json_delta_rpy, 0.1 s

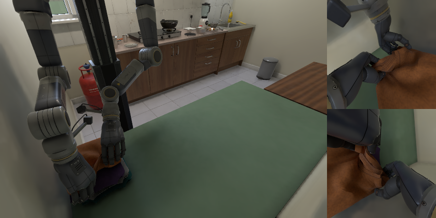R 497 -294 886, -26 -45 -85, 74 47 -48, 43, tips 15 17 124, 21 75 125, 4 76 125, -13 77 122, -28 79 110. L 464 -182 887, 29 -24 -93, -92 21 -34, 0, tips 15 -43 123, 24 -57 126, 5 -58 127, -12 -51 122, -28 -52 109. Base. Camera 838 -180 1354, -67 42 -61, 54 84 -2

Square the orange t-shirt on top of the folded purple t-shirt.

{"right": {"grip": 0.49, "index": {"index_x": 0.0, "index_y": 1.0, "index_z": 0.2}}, "left": {"position": {"x": -0.4, "y": 0.1, "z": 0.3}}}
